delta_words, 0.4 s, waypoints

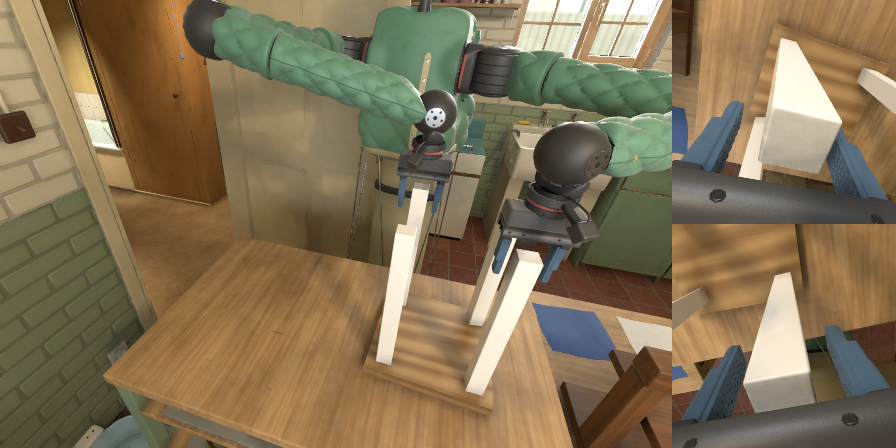R 203 360 676, 0 100 0, -95 0 30, 66. L 332 357 439, 0 100 0, -97 0 25, 66. Camera 700, 2 53 85, 100 -3 0

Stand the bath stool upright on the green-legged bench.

R away 1 L right 59 up 1 away 151 ccw 9
